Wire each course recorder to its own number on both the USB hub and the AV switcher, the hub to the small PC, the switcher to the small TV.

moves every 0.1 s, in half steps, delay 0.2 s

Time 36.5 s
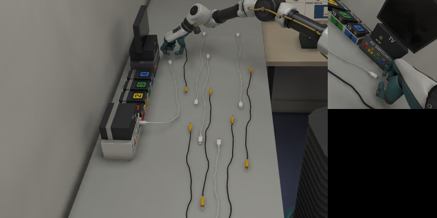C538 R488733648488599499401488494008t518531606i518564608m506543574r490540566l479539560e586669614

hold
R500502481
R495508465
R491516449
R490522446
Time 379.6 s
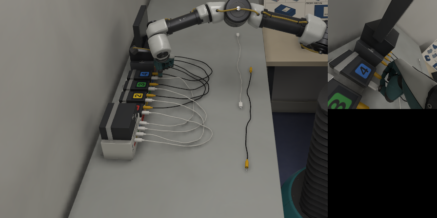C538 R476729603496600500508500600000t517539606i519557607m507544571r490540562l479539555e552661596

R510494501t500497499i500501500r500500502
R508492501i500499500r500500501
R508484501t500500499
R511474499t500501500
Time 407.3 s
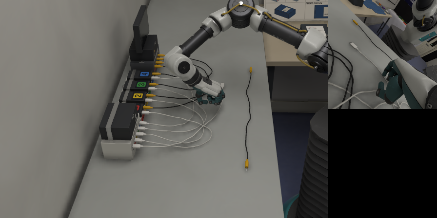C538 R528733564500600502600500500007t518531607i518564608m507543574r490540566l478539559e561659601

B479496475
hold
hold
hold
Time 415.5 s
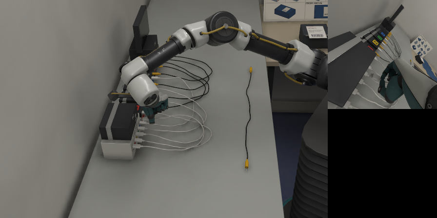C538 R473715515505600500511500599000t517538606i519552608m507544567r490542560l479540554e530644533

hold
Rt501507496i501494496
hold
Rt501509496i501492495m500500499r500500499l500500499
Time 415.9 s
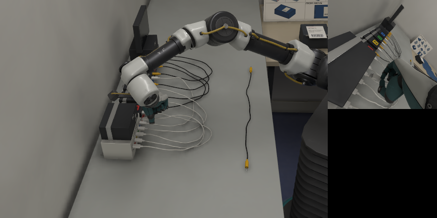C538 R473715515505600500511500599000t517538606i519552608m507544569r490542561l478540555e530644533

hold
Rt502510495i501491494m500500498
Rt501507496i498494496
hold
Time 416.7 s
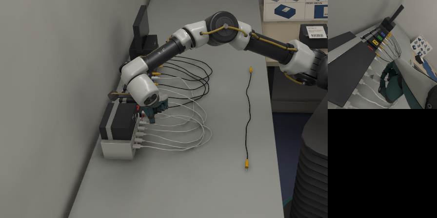C538 R473715515505600500511500599000t516538606i520552608m507544567r490542560l478540554e530644533

hold
Ri501495497m500500499r500500499l501501499
Ri501496498
Ri501497498
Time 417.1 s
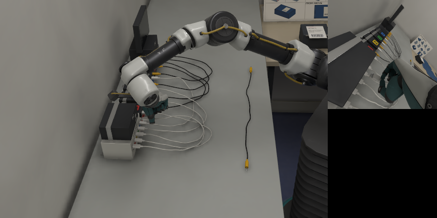C538 R473715515505600500511500599000t516538607i519552608m507544567r490542560l478540554e530644533

Rt501503498
Rm500500501r500500501l500500501
R501496504501506498500
R494494511499516496500m500500502l500499501
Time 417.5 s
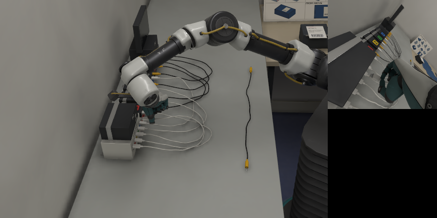C538 R473715515505600500511500599000t517538607i520552608m507544566r490542559l479541553e530644533

R491494516498524493500
R490496518498528493500
R493496517498522493500
R495496509
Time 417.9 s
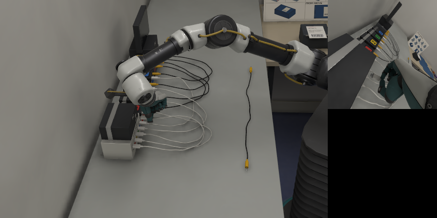C538 R471715517509600498525500597000t517538606i520552608m507544568r490542560l479540554e528648531

R499494504500504500500
hold
hold
hold
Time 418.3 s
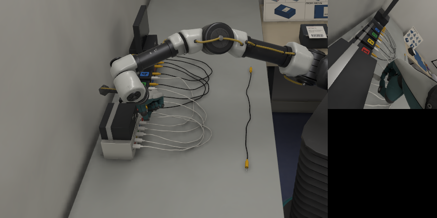C538 R470715518511599497530500595000t517538607i520552608m507544568r490542560l479540554e527651530

R500498500500498500500
R497498501
hold
R499496502
R499496502
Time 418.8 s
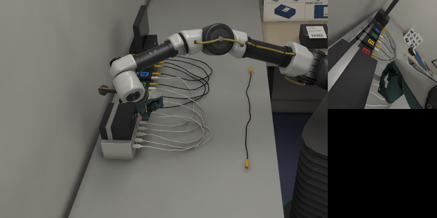C538 R469715518511599497529500596000t517537607i520552608m507544568r490542560l479540554e527651529

R497496501
R497496501
R497496501
hold
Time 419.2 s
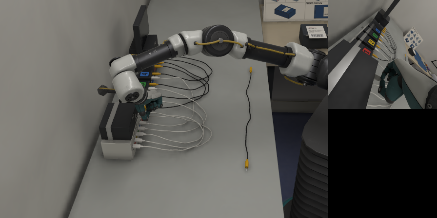C538 R468715518511599497529500596000t516537607i520552608m507544568r490542560l479540554e527652529

R499496502t502504498i500496498
Rt502505498m500500499r499500499
Rm500500498l500501499
Ri501495497
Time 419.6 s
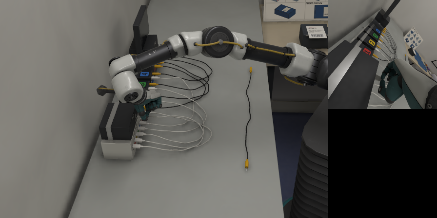C538 R468715518511599497529500596000t516537607i519552609m507544568r490542560l479540554e527653528

Rt503508496i502493495
R497498503t504517490i504484489m500500501
R492496504t505523484i505479482m499500500
R491496503i504478482r500500499
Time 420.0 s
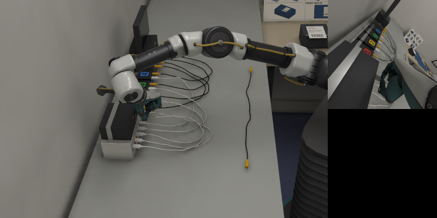C538 R468715518511599497529500596000t516538607i519553609m507544567r490542559l478541554e526653528

Rt506524482i506478481m500501499l501500499
R492498504i506477480r500501499
R491498503t507524482i506476479m500500499
R489496503t507524481m500500499
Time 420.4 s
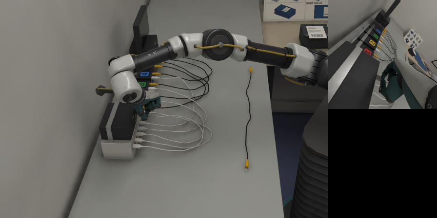C538 R467715518511599497529500596000t514540606i519553609m507545566r490542558l479541553e526654527

hold
Rt508525480i507475477r500500499
R491498503
R489498503t508526479i507474476m500500499l500501499
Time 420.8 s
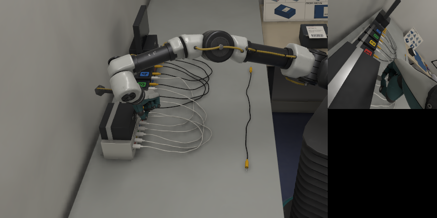C538 R467715518511599497529500596000t514540606i519553609m507544565r490542558l479541553e526655526

hold
Rt509526478i508473474
hold
Rt509527477i508471473r500501499
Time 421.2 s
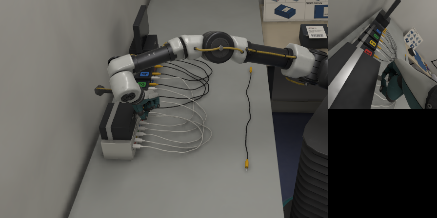C538 R466715518511599497530500596000t513542607i519554610m507544564r490542557l478542552e526656526

hold
Rt509527475i508470471m500501499l500500499
hold
R489496503
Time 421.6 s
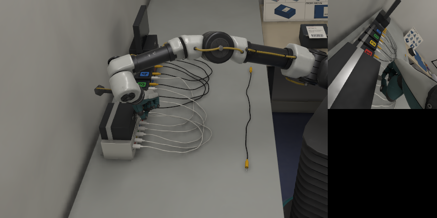C538 R466715519511599497530500596000t513543607i518555610m507545564r490543557l478542551e526656526

R487496502
R485496501
hold
R488498498
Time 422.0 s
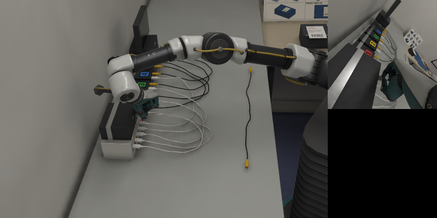C538 R465715519511599497530500595000t512544606i518556609m507545563r490543556l478542551e525657525

R486496498
R484498499
hold
hold
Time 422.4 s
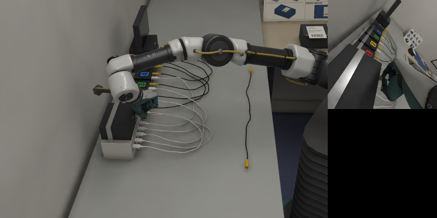C538 R465715519511599497530500595000t511545606i518557609m507545563r490543556l478542551e525658524

R483496501
hold
R481496500
hold
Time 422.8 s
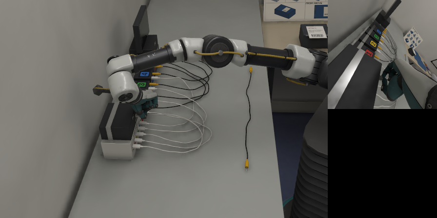C538 R465715519511599497530500595000t511545606i518557609m507545563r490543556l478542551e525659524

hold
R496500499500498500500
R497498501t512524477i508469473
R502498501500498500500t509517485i506474480m500499502r500499501l500499501
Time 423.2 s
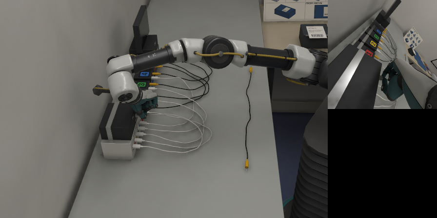C538 R465715519511599497530500595000t511545606i518557609m507545563r490543556l478542551e525658524

R506496500t507502496i502491493m500498507r500498506l501499503
R506496500t505488500i500504498m500499507r500499506l501497506
R506496500t505486502i499507499m500498505r500499504l501498507
R506496500t506486503i499508500m500500502r500500502
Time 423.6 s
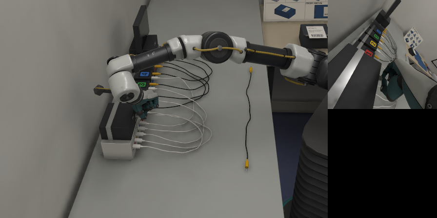C538 R466715519511599497530500595000t513541605i519556607m507543569r490541561l478540554e526655526

R508494501t506490501m500500502r500500502
Rt505495499i500501500m500500502r500500502l500500501
R508490502t502499499m500500503r500500502
R510482501t499503499
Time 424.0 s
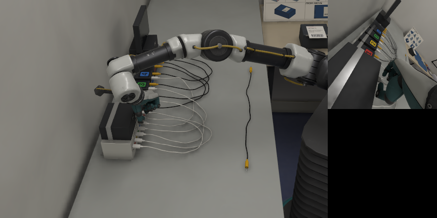C538 R466715519511599497530500596012t519527607i518564608m507543572r490541564l479539559e526654527

R513472500t498504500r500499501
R521458499r500499501
R530450497t499502500
R526460498
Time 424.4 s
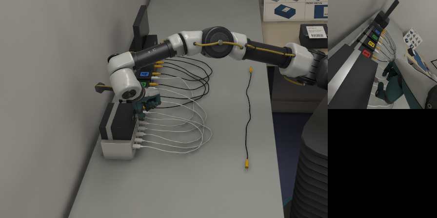C538 R468711519511599497530500596008t518530606i518563607m507543574r490540565l478539559e527651529

hold
hold
R502498501
hold
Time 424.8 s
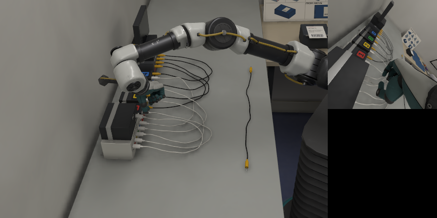C538 R471706518511599497530500596007t518531606i518563607m507543574r490540566l478539559e529647530

R516494501499502502500
R534492498501506504500
R557494499502514507500
R574498499503522509500
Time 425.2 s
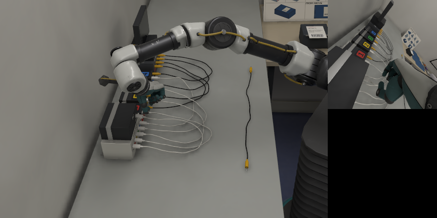C538 R473706518510599497531500595007t518531606i518563607m507543574r490540566l478539559e530645533

R585506498505526512500
R589510497506528513500
R591514498506528513500
R592516496507530511500
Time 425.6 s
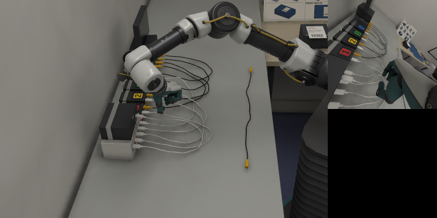C538 R490708517500600500548500588007t518531606i518563607m507543574r490540566l478539559e533641544

R592520496509530511500
R592524496511532512500
R592530496511532512500
R592534496511534512500
